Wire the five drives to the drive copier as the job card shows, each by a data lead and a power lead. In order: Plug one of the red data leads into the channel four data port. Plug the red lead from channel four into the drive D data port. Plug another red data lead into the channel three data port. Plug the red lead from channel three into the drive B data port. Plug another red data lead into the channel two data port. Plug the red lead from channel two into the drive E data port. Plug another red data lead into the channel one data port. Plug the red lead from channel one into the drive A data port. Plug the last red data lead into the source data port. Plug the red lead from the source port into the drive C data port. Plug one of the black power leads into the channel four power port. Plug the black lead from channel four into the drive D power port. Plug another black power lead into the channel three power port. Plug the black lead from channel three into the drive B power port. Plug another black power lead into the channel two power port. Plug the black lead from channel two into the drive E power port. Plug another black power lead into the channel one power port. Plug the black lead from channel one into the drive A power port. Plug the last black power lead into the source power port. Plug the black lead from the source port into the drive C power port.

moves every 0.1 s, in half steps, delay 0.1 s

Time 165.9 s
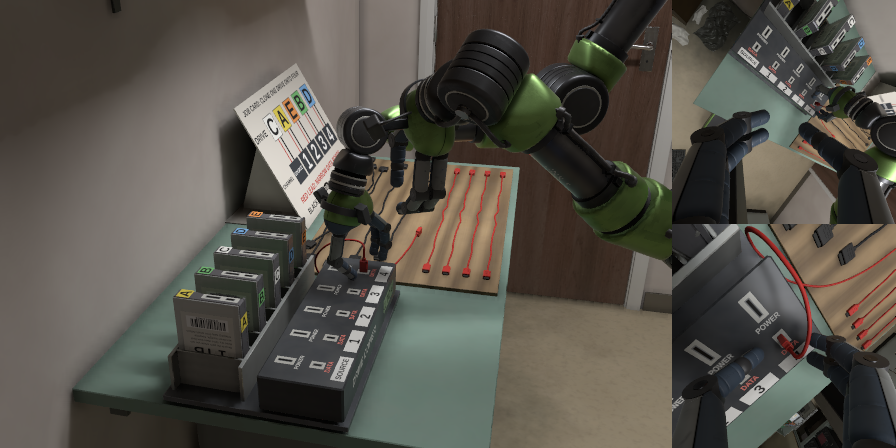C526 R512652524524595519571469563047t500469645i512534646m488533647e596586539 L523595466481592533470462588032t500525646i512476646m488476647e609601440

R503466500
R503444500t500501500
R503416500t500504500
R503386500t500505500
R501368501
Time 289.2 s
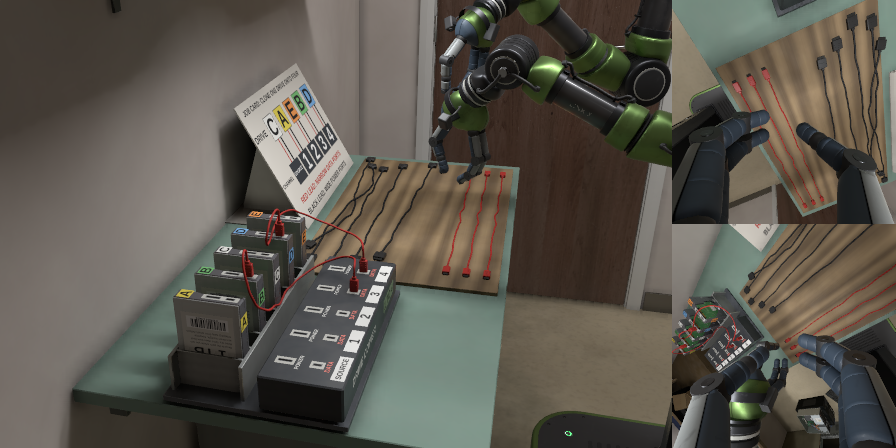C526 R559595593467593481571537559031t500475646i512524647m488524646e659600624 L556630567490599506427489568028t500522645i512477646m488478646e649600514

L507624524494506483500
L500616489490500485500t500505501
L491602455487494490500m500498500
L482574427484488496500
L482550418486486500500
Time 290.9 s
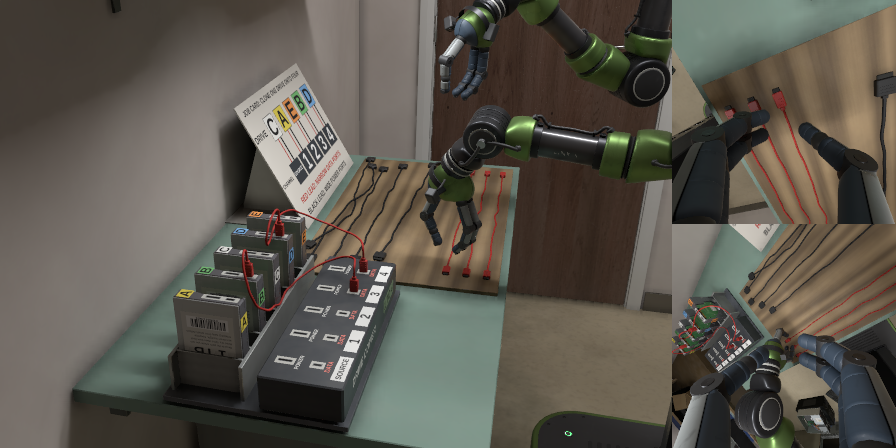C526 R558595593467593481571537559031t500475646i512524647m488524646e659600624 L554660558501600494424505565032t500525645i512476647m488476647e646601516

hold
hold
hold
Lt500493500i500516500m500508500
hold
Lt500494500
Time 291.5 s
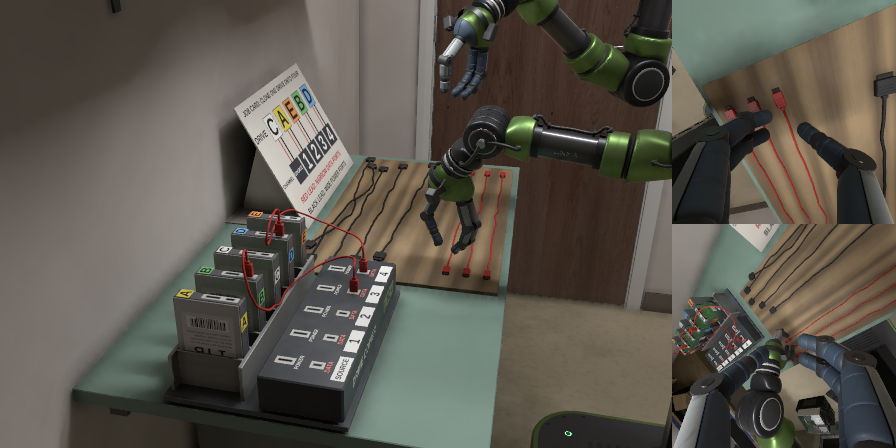C526 R558595593467593481571537559031t500475646i512524647m488524646e659600624 L554660558501600494424505565024t500522646i512483647m488479647e646601516

R503500500
hold
hold
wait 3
L496518482
L488534466501498501500
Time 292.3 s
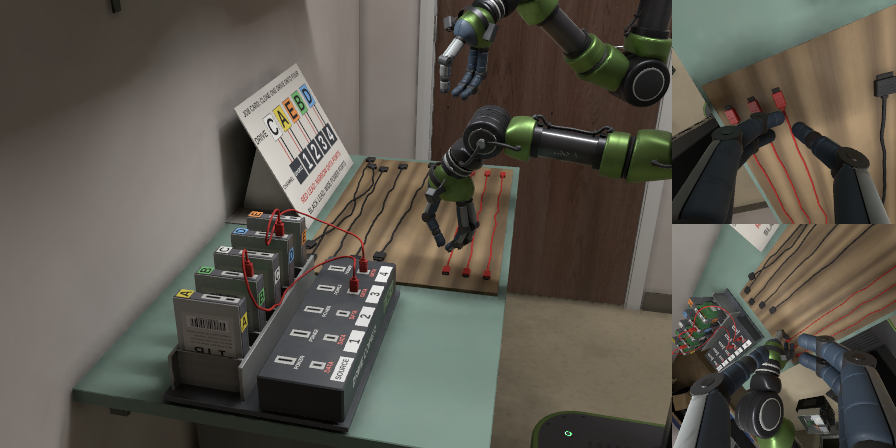C526 R558596593467593481571537559031t500475646i512524647m488524646e659600624 L554661558501600494424505565013t500518645i512492647m488484647e646601516

L488544461
L491540469
L496530482
L498520490
L501514496
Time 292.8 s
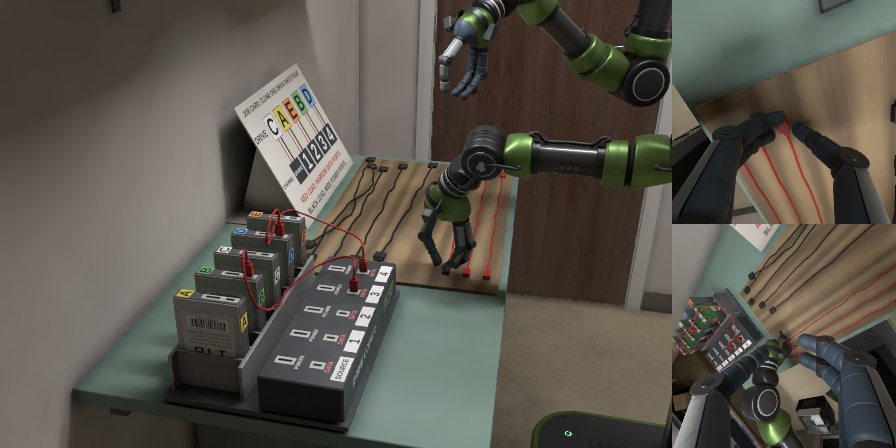C526 R558596593467593481571537559031t500475646i512524647m488524646e659600624 L552668552501600495423504564013t500518645i512492647m488484647e646601517

L501512499
L503508500
Li500499501
hold
Li500498502
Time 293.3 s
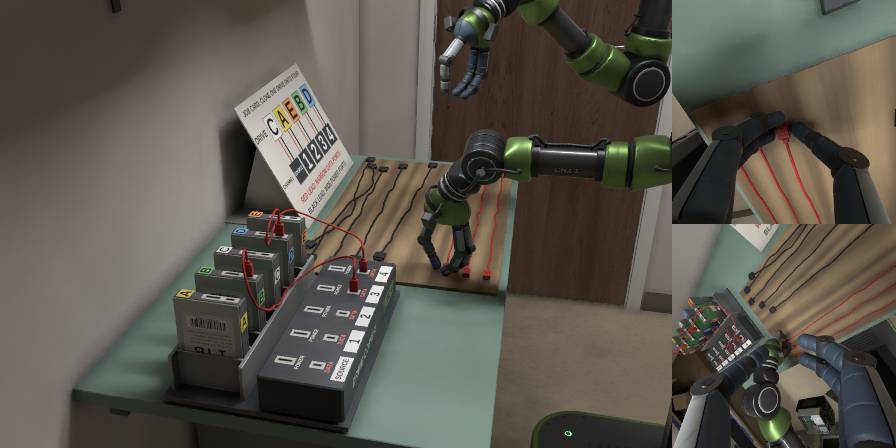C526 R558596592467593481571537559031t500475646i512524647m488524646e659600624 L552669552501600494423504564013t500518645i512492646m488484647e646601517

Li500498502
Li500498502
Lt500493500i500498502m500505500
hold
hold
Lm500505500
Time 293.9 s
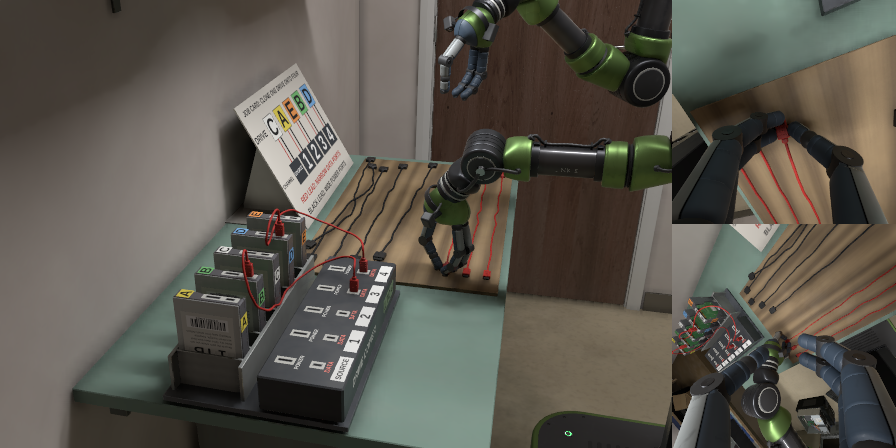C526 R558596593467593481571537559031t500475646i512524647m488524646e659600624 L552669552500600494423504564007t500512646i512492647m488486647e646601517

Lt500497499m500507498
Lt500495499i500498501m500509497
Lt500494499m500510496
Lt500493498m500512495
Li500498500m500513494
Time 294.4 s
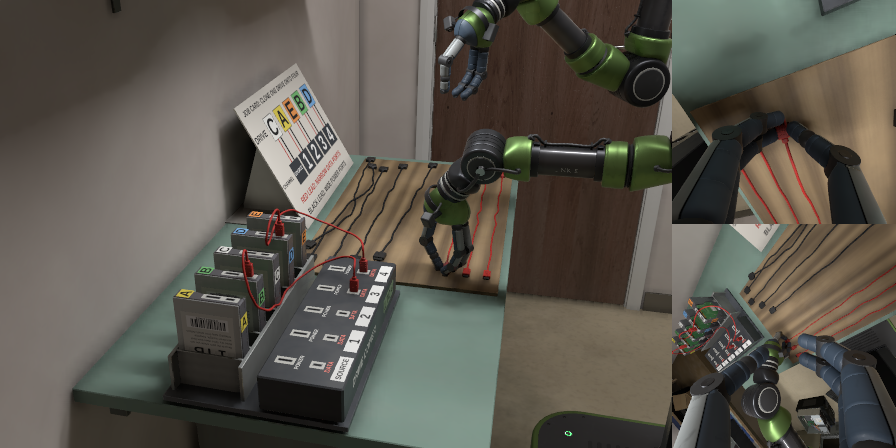C526 R558596593467593481571537559031t500475646i512524647m488524646e659600624 L551669552500600494423504564005t500511646i512492647m488487647e646601517

hold
hold
hold
L504500501
L504494501
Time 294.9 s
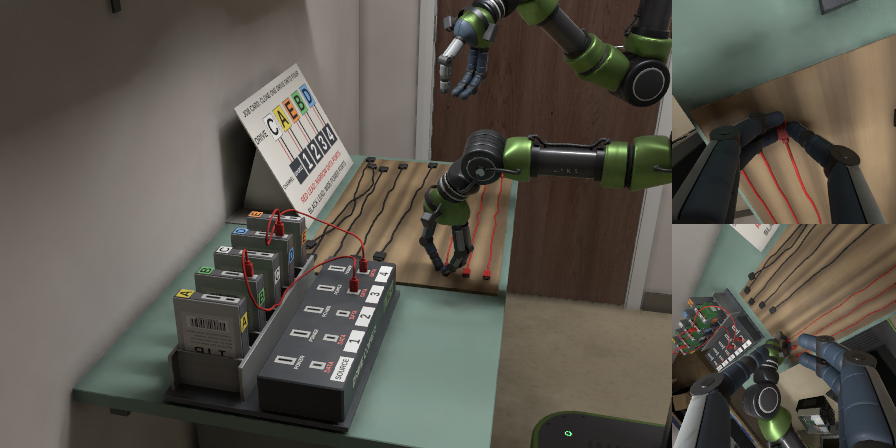C526 R558596593467593481571537559031t500475646i512524647m488524646e659600624 L552669552501600494423504564005t500511646i512491646m488488647e646601517

L504488501t500499499i500501501m500501500
L504482501t500499498i500502501m500502499
L504472504t500498497i500502500m500503499
L507464510t500496497i500501500m500506498
L506458514t500495498m500507498
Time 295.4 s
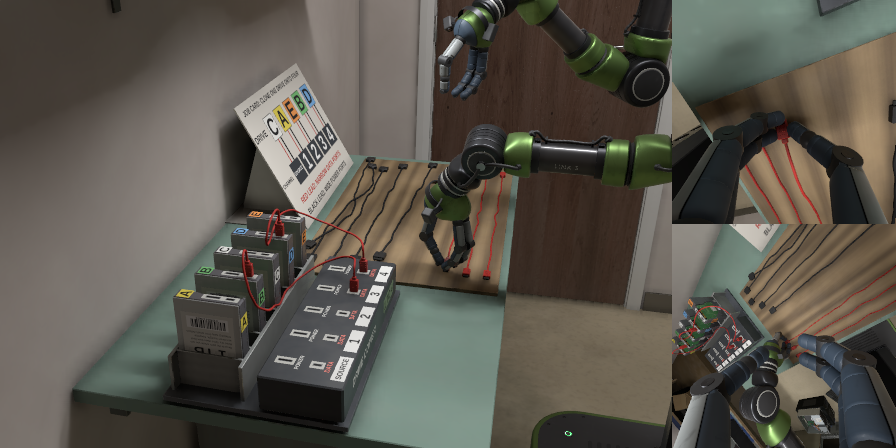C526 R558596593467593481571537559031t500475646i512524647m488524646e659600624 L552666552501600495423504564006t500512645i512492647m488487647e647601517

L506458517t500495499i500500499m500509497
L504468513
hold
hold
hold
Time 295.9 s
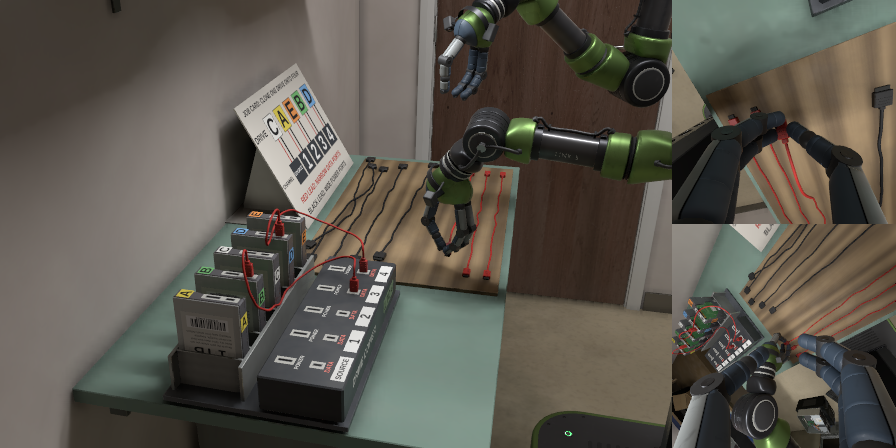C526 R558596593467593481571537559031t500475646i512524647m488524646e659600624 L553660555501600495423504564005t500511645i512492646m488487647e647601516

hold
L501464501
L500430503503500500500
L497400517511502500500
R504498501 L498392534524506498500
L495394554538510498500
